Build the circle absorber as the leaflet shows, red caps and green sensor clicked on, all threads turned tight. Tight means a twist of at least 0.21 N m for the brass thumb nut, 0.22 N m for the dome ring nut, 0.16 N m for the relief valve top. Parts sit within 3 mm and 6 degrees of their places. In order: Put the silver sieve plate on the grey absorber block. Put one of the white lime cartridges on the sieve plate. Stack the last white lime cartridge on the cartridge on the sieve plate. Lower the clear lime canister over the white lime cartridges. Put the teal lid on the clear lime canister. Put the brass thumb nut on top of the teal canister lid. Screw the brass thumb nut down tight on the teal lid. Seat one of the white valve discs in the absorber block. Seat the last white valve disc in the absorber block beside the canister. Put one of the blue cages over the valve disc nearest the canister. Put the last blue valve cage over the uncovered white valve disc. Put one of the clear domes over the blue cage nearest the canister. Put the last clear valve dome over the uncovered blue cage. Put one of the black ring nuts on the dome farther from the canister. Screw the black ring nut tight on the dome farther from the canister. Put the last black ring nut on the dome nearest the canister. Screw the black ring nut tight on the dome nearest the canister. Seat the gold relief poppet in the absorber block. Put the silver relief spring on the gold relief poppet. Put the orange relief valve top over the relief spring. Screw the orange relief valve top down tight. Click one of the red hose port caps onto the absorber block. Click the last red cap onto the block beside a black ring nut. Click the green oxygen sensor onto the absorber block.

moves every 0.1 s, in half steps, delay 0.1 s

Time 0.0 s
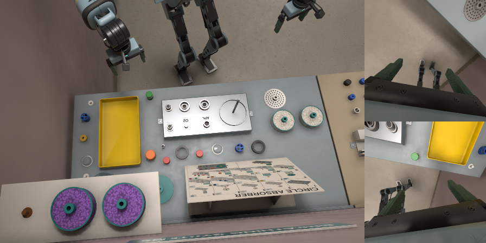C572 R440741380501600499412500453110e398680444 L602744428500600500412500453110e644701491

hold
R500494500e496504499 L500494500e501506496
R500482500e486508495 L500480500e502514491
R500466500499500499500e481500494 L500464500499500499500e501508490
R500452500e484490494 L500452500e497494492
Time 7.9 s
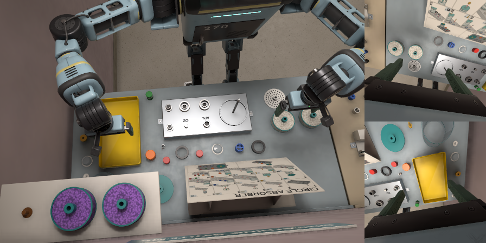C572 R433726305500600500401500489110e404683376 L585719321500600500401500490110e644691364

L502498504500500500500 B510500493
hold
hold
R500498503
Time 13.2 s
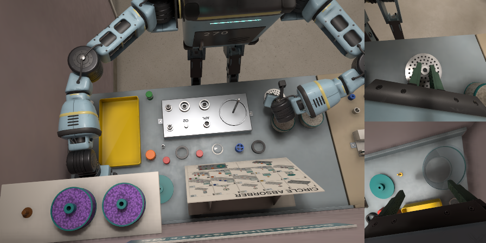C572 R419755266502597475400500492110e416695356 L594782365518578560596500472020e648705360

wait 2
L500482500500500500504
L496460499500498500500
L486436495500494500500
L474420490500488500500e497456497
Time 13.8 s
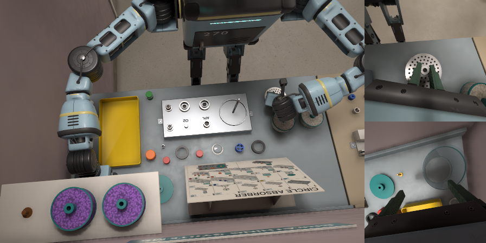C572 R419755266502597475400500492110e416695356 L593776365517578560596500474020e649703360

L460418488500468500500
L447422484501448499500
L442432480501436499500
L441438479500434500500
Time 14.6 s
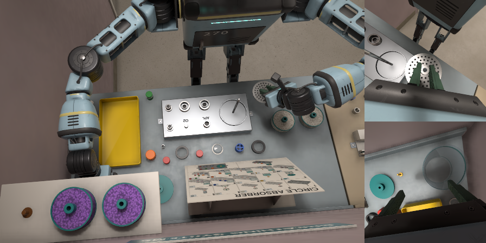C572 R419755266502597475400500492110e416695356 L570746357469579553586498552020e653689364

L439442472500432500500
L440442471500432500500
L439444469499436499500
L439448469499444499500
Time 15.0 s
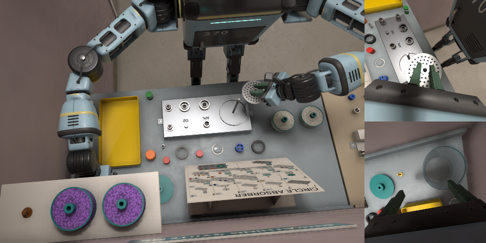C572 R419755266502597475400500492110e416695356 L556733350447579531549498587020e654680367

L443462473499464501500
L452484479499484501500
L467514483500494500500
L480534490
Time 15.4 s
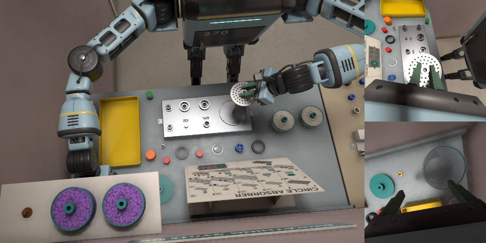C572 R419755266502597475400500492110e416695356 L544727345442580517527499596020e649672364

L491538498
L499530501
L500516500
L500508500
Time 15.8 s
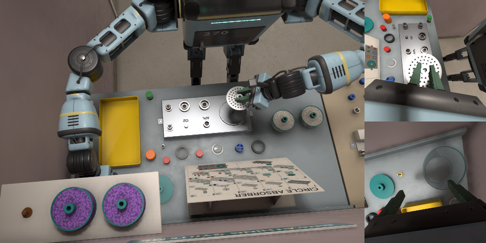C572 R419755266502597475400500492110e416695356 L543734344442579517527499596020e646674361

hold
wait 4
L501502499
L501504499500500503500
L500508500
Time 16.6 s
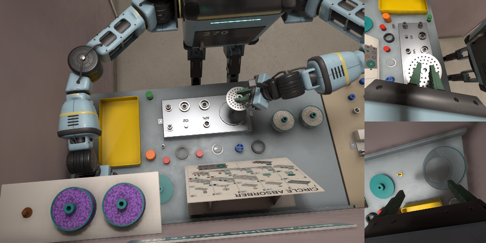C572 R419755266502597475400500492110e416695356 L543735344442580517527499596020e646675361

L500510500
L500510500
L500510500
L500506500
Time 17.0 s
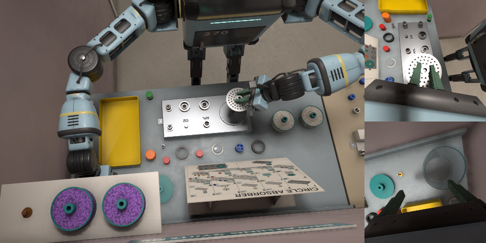C572 R419755266502597475400500492110e416695356 L543737344441579517527499596020e646676361

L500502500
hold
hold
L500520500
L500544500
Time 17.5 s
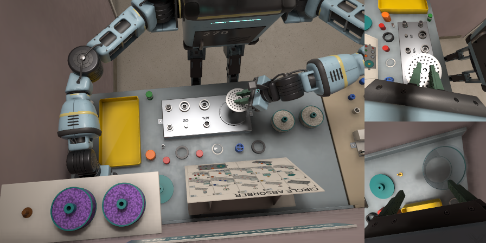C572 R419755266502597475400500492110e416695356 L543738344441579517527499596020e646677361

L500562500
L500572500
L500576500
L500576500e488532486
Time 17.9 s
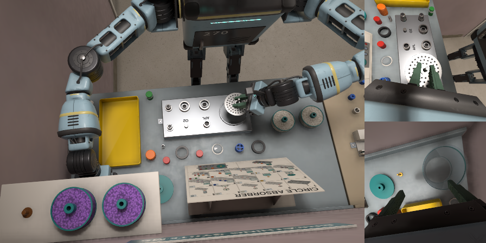C572 R419755266502597475400500492110e416695356 L543750344441579517527499596020e645683358

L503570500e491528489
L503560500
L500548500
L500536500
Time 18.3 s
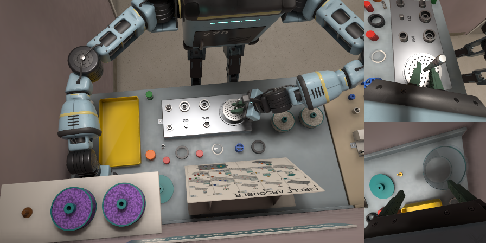C572 R419755266502597475400500492110e416695356 L543766344441579517527499596020e643690356

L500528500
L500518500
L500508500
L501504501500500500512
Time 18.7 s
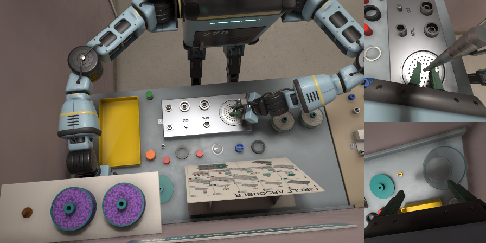C572 R419755266502597475400500492110e416695356 L543772344441579517527499596020e642693355

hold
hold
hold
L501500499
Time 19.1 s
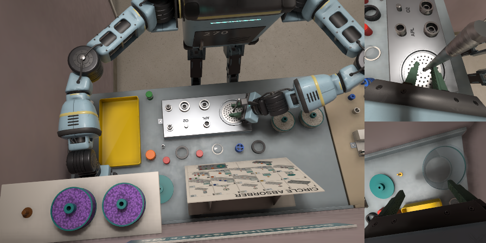C572 R419755266502597475400500492110e416695356 L543772345440579517527499596032e642694355

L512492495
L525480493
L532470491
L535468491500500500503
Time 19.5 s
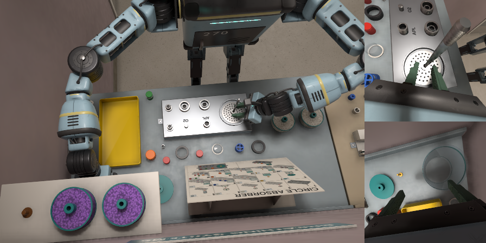C572 R419755265502597475400500492110e416695356 L547769343441579517527499596032e644693357

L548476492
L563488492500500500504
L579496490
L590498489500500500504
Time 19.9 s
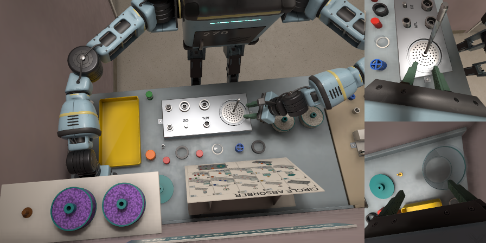C572 R419755266502597475400500492110e416695356 L559765341441579517527500596039e653692364

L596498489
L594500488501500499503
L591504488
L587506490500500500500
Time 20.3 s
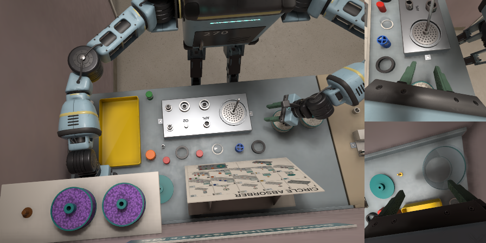C572 R419755266502597475400500492110e416695356 L579765339441579517527499596046e665694376

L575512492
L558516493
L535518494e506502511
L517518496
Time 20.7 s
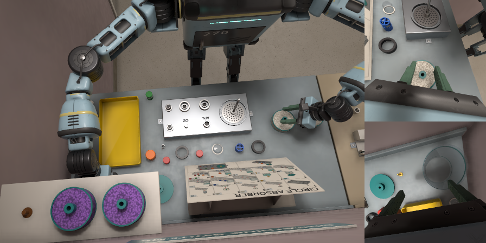C572 R419755266502597475400500492110e416695356 L595768337441579517527500596046e671696385

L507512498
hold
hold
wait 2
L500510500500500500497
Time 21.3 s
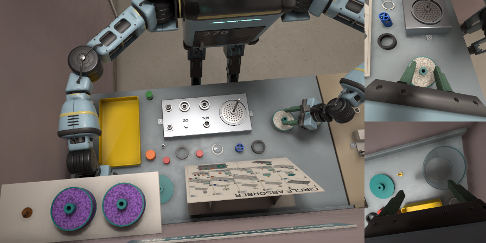C572 R419755266502597475400500492110e416695356 L596770337441579517527499596046e671697385

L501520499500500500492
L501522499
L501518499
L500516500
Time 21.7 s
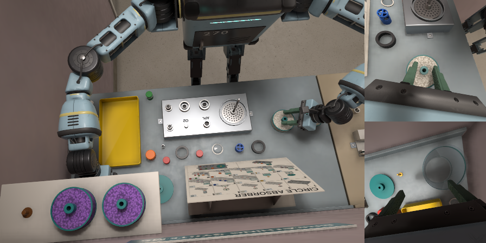C572 R419755266502597475400500492110e416695356 L596773336441579517527499596038e671698384

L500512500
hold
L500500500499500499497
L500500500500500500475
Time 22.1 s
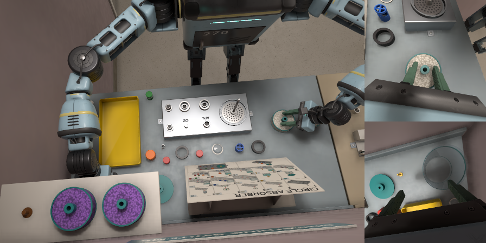C572 R419755266502597475400500492110e416695356 L596775336441579517527499596038e670699384

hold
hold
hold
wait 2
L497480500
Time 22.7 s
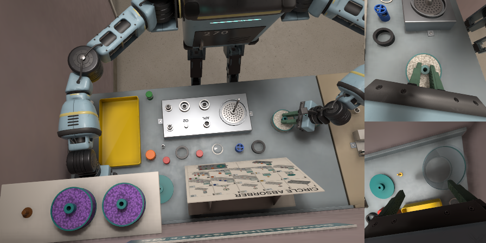C572 R419755266502597475400500492110e416695356 L596775336441579517527499596020e670699384

L492458500
L476436503
L459424506
L444420509e489460485
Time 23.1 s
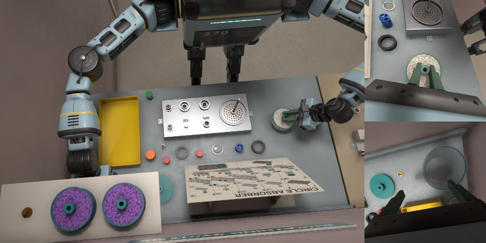C572 R419755266502597475400500492110e416695356 L594767337441579517527499596020e671696384

L435422509
L430424510
L427426510
L428428511
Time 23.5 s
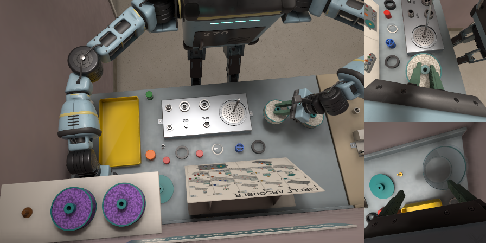C572 R419755266502597475400500492110e416695356 L580750339441579517527499596020e668688380

L428428511
L427428510
L427428510
L427430510
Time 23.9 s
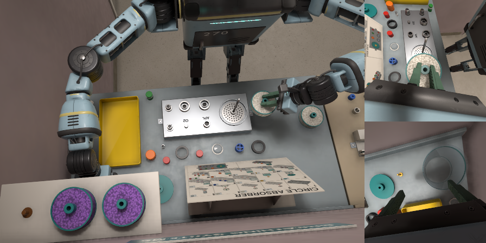C572 R419755266502597475400500492110e416695356 L564734341441579517527499596020e661679373

L428436511
L437454511e453458477
L447476509e461474478
L463508505e472494480
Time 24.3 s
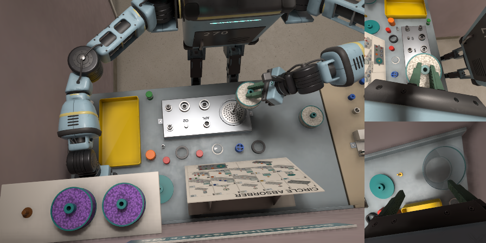C572 R419755266502597475400500492110e416695356 L548721343441579517527499596020e650669367

L476532503
L489534501
L497526500
L501516501
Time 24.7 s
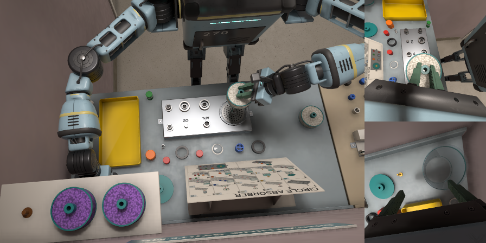C572 R419755265502597475400500492110e416695356 L542725344441579517527499596020e646669363

L501508501
hold
L500500500
hold
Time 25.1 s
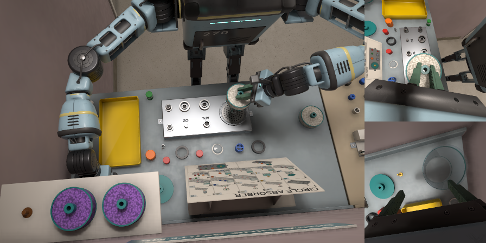C572 R419755266502597475400500492110e416695356 L542728344441579517527499596020e646670363

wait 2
L500500500
L501504499
L503508500
L503510500
L500510500
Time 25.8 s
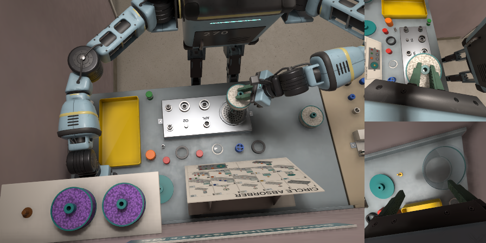C572 R419755266502597475400500492110e416695356 L543729344441579517527499596020e646671363

L500510500
L500506500
hold
hold
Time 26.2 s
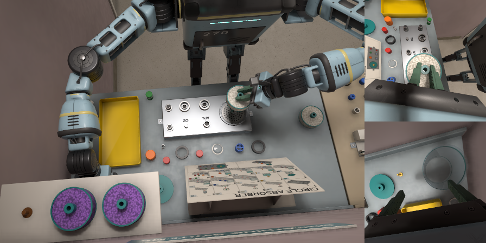C572 R419755266502597475400500492110e416695356 L543731344441579517527499596020e646672362

L500500500
hold
L500510500
L500526500
L500544500
L500560500
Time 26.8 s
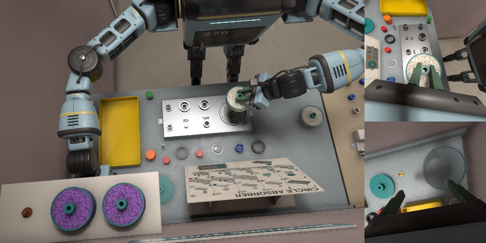C572 R419755266502597475400500492110e416695356 L543734344441579517527499596020e646673362

L499570501
L500570500
L500564500
L500556500
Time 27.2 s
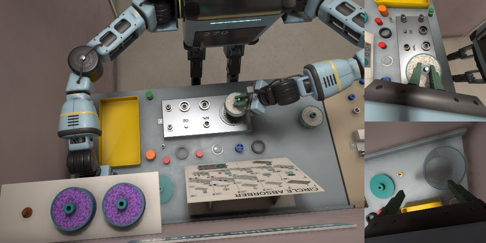C572 R419755266502597475400500492110e416695356 L543748344441579517527499596020e645680359

L500546500
L499538501
L500528500
L500518500
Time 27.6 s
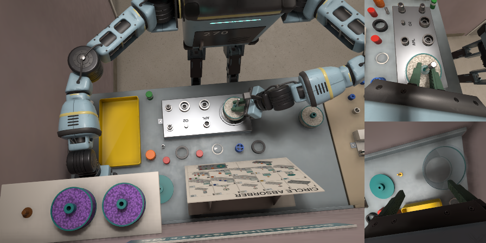C572 R419755266502597475400500492110e416695356 L543759344441579517527499596020e643685357

L499510499
hold
L500504500500500500511
hold
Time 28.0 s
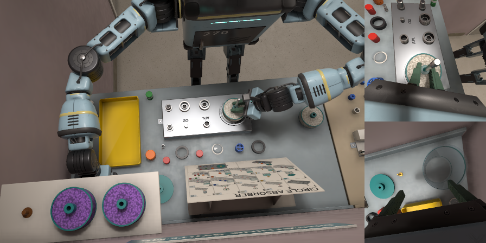C572 R419755266502597475400500492110e416695356 L543761344441579517527499596020e643687356

hold
hold
R493496493494502500500 L507494498
R482492481486504498500 L521482495
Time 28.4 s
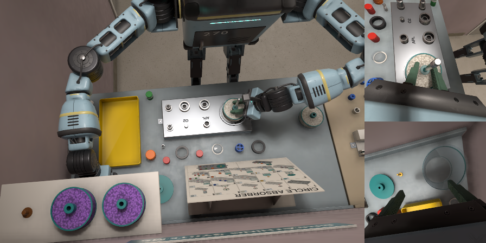C572 R419755266502597475400500492110e416695356 L543762344441579517527499596031e643687356

R470486465470506497500 L532472491
R459482453453510498500 L534468493
R456484450452510497500e472508531 L545476495499500499503
R456492453462508498500 L565492496498502496500
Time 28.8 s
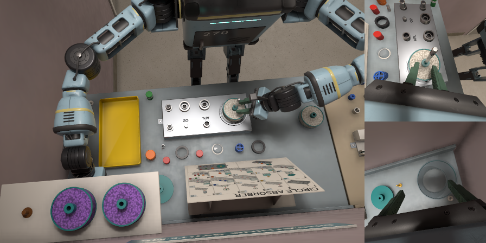C572 R413753258501589454400500497110e412696360 L549757343441579517527499596031e648685360

R467504465479506500500 L586508497498500487500
R483516482492502500500 L600516496494500476503
R495514493 L606518496491500471506e535472542
L607518497491500468500e531472541
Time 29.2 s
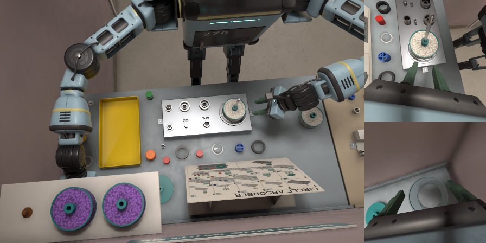C572 R406753251500579439400501501110e411699361 L567757342449585515527500596037e658683369

L609518498491500465500e529486539
L610518497491502465500e529498539
L610520497491502465505e535514542
L612518495491500465500e531516541
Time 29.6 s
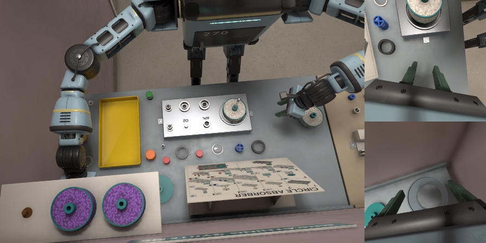C572 R406754251500579438400501501110e412699361 L591761341471595508528500596040e665680379

L609518495493500466500e531524541
L606514493491500471500e529520545
L596526498495500479500e526522542
L578524497495500488500e520520537
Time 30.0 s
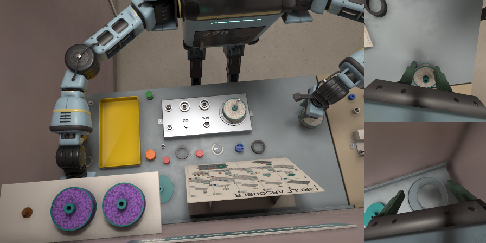C572 R406754251500579439400501501110e412699361 L615765340494600502528499596045e672685388

L554528500e516526527
L530524500500500497500e509524516
L513516498e501514501
L504508498
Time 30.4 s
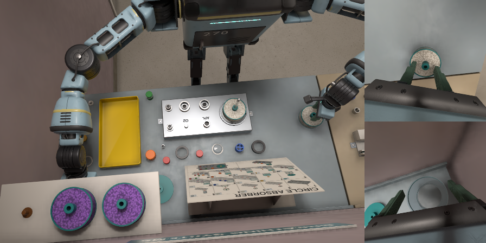C572 R406754251500579438400500501110e412699361 L627770340500600500528500596045e676690395

hold
R499494499
hold
hold
